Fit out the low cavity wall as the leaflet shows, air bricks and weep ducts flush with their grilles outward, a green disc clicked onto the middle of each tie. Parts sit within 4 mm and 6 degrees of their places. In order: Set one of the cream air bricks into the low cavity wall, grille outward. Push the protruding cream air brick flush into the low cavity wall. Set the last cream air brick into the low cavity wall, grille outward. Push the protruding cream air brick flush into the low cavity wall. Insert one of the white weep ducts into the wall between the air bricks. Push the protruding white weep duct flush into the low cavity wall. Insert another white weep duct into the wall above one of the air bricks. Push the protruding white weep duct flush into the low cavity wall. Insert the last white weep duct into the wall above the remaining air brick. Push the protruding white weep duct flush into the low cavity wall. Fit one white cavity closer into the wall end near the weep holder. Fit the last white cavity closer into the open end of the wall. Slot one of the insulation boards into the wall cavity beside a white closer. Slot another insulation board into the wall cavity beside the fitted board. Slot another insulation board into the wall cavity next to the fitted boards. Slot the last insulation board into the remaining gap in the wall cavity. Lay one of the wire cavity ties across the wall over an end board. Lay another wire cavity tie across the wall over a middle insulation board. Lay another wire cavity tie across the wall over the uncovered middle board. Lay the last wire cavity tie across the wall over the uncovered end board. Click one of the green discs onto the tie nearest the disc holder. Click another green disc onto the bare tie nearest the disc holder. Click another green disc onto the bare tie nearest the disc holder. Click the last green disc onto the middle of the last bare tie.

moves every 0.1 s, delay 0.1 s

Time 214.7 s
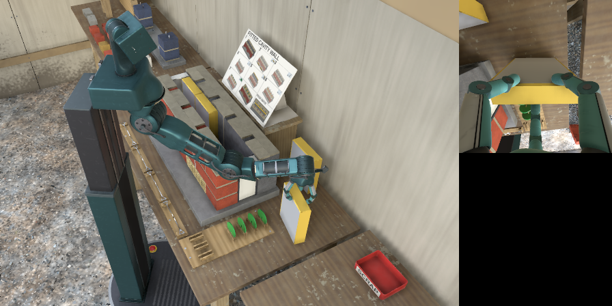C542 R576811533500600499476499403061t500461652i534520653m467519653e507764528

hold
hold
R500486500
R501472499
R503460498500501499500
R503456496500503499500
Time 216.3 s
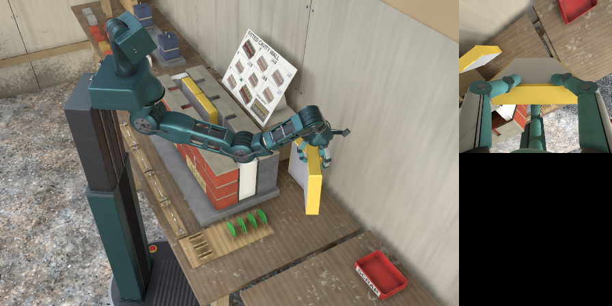C542 R584752526508600498442503418060t500461652i534519653m467519653e518738523

R508449492500509498500
R507450492500507498500
R506456493500506498500
R505465495500504499500
R503480497
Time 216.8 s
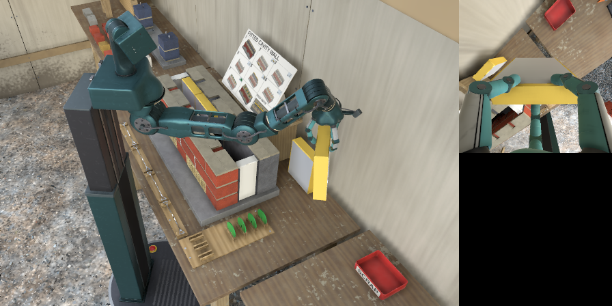C542 R588726521511599497431505428060t500461652i534519653m467519653e520712522

hold
R501500500
hold
hold
hold
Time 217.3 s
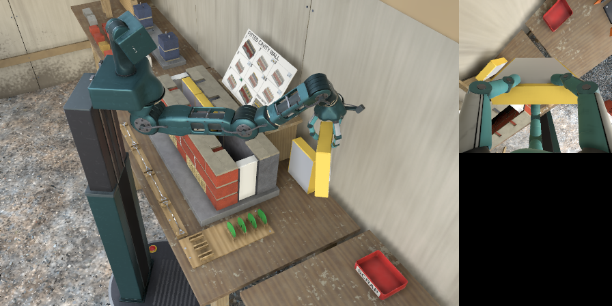C542 R588724521511599497431505428060t500461652i534519653m467519653e520709522

B496500506
B490500517
B483500530
R497498503 B477499542
B470499553
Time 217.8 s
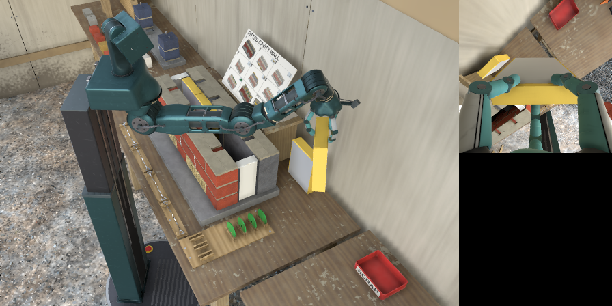C542 R585725530511599498435505424060t500461652i534519653m467519653e517710526

R497498503 B465498562
B460497569
R498499500 B457497575
B455497578
B454496580
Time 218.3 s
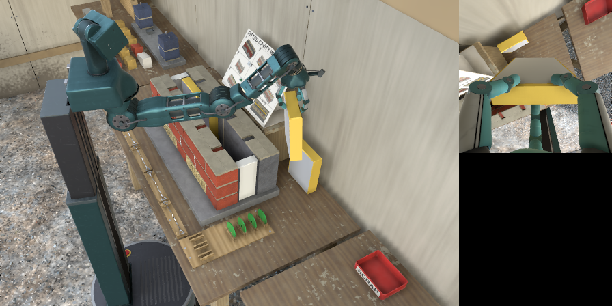C542 R562724571511599500455505411060t500461652i534519653m467519653e499710549

R499499500 B453496582
B454496579
B456497575
B459497569
R502500498 B463498561
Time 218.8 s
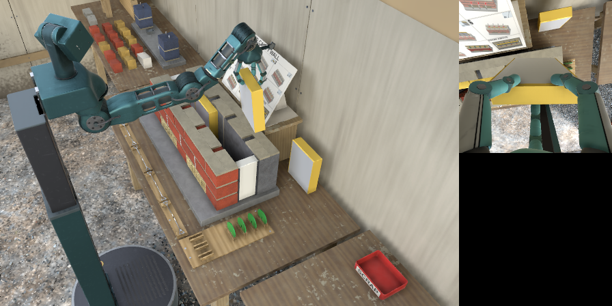C542 R524724610511599503482505402060t500461652i534519653m467519653e470710571

B469498554
B475498543
R503501500 B481499533
R503501499 B488499519
hold
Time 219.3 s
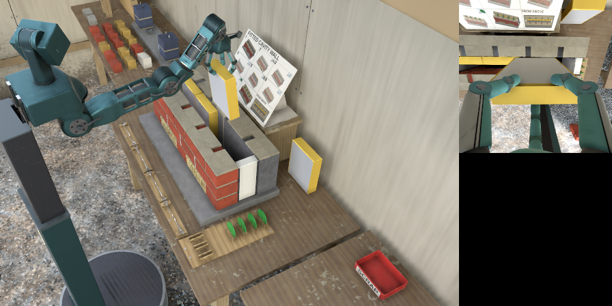C542 R497724626511599505498505400060t500461652i534519653m467519653e448710580

R503501499500501500500
R503501500
hold
hold
hold
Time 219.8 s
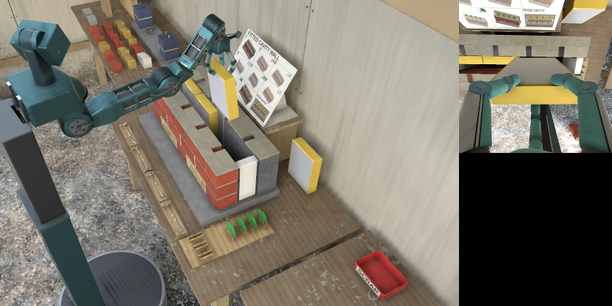C542 R498724626511599505498505400060t500461652i534519653m467519653e447710580

hold
hold
hold
R497509505 B500500500
R493519510
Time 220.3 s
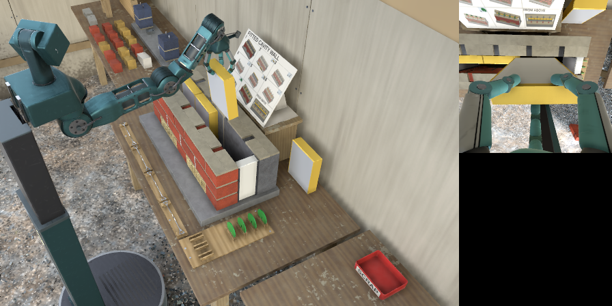C542 R497725627511599505498505400060t500461652i534519653m467519653e447711580

R490528514500501500500
R490530515500502500500
R492528513
R495521508
R497511503
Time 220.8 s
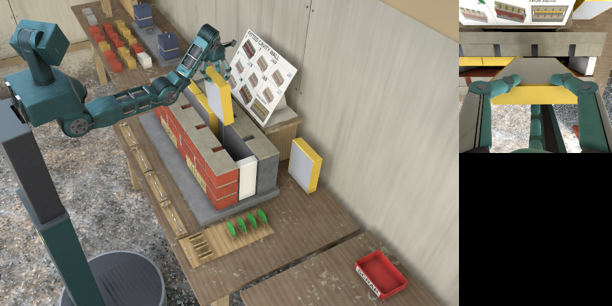C542 R492739633511599505497505400060t500461652i534519653m467519653e444725584

R499503500
hold
hold
R500509499
R500519498499500500500
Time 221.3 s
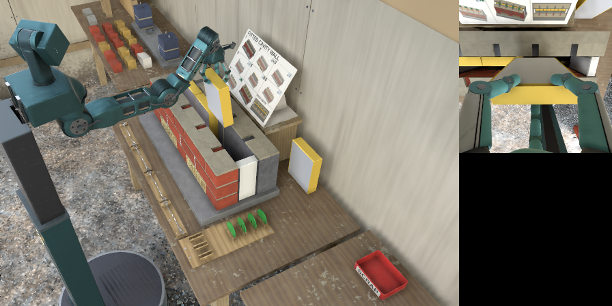C542 R492741633511599505497505400060t500461652i534519653m467519653e444727584

R500525498
R500527499
R500535500
R500543501
R500549501
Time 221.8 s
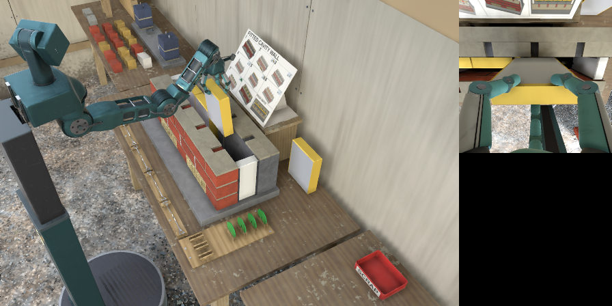C542 R492758633511599504496504400060t500461652i534519653m467519653e442741583

R501551501
R501553501
R501552501
R500550501
R500547501
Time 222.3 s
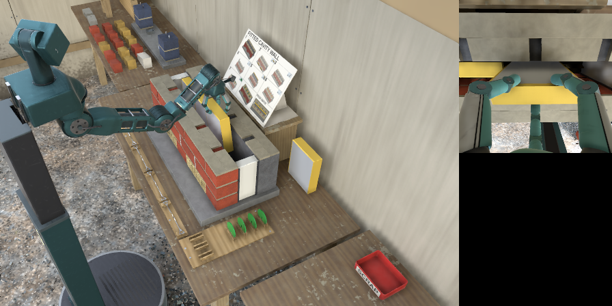C542 R493785634510599504496504400060t500461652i534519653m467519653e437756580

R500539501
R500529500
R500522500
R500518500
R500510500
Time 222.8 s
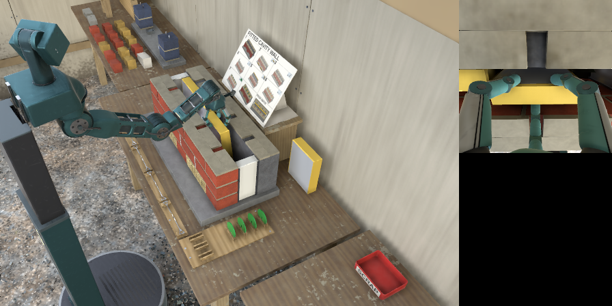C542 R493800634511599504496504400060t500462652i533519653m467519653e434762578

hold
Rt500499500i501500499m508496498
R498501499m511494497
Ri501500498m515491495
Rt500501501i499500499m518489494
R499501499t500497501i502501499m500500499
Rt500495500i503502500m491505499
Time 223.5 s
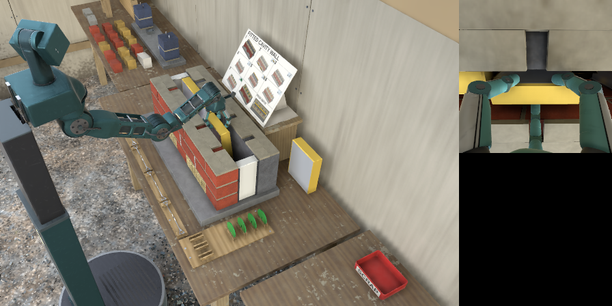C542 R493801634511599504496505400062t500460653i535520652m468519653e434762578

Rt500494499i503502500m485509499
Rt500496498i502501501m483510499
Rt500500499i501500502m479512500
Rt500503500i499499501m478512500
Ri497498500m478512499
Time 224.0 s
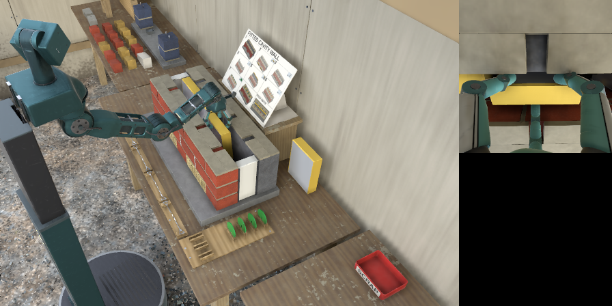C542 R494801634511599504496505400072t500454652i538522653m463522653e434762578

Rt500502501i496497499m478513499
Ri495497499
Rt500501500i496498499m478513498
Ri499499499
Ri502501500m480512498
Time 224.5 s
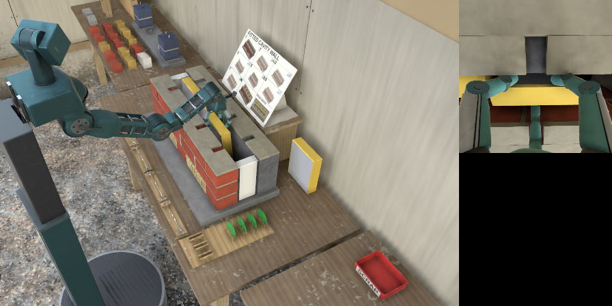C542 R494801635512599504496505400069t500457653i533519652m459523654e434762578

hold
R493500497
R494494497
R495486498
R498477499i502501500m500500498
R501474501m507496497
R502481501m512493498
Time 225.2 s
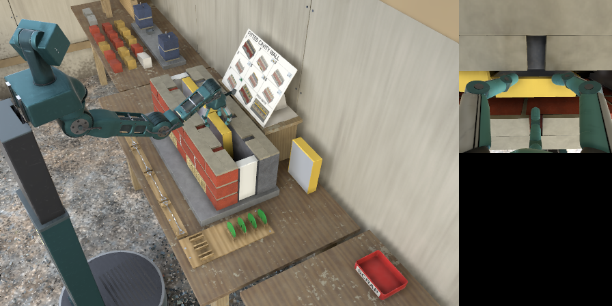C542 R494794634511599504497504400076t500458652i536521652m452528653e436758579

R502493501m504498500
Ri500500501m499501501
hold
hold
hold
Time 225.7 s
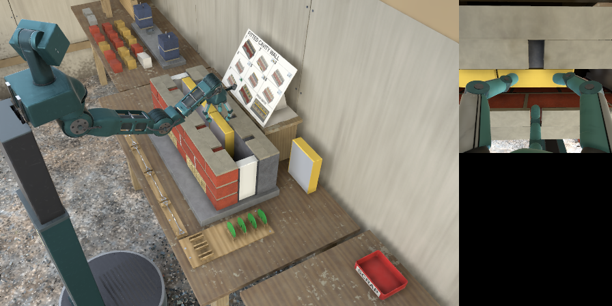C542 R494791635511599504496504400072t500458652i537521653m458524653e436757580

R505490492500502500500t500494500i505503500m501499500
R511480482501504500500t500490500i509505500m497502500
R514473471503508500500
R513473464503511501500
R511477458503514501500
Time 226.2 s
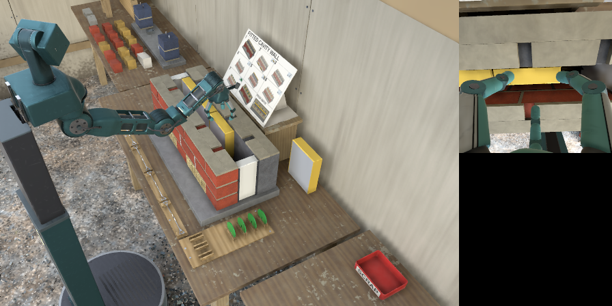C542 R498784628511599505491506401085t500449652i543525653m456526653e439756576

R508482455502516501500
R507490453500517501500
R508494453499518501500
R511498453498517502500
R514500453497516502500
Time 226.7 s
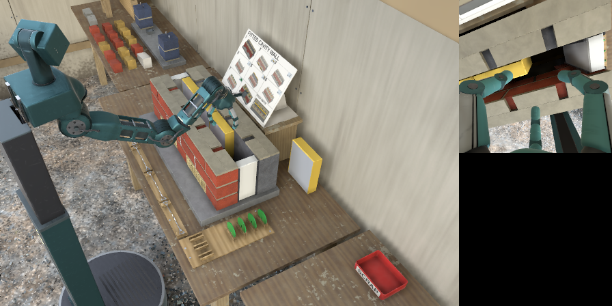C542 R503776605511599505463509408088t500448652i545526653m455526653e442761565

R513503458497514501500
R508504467498511500500
R503502481499507500500
R501500494
R500500500499500500500
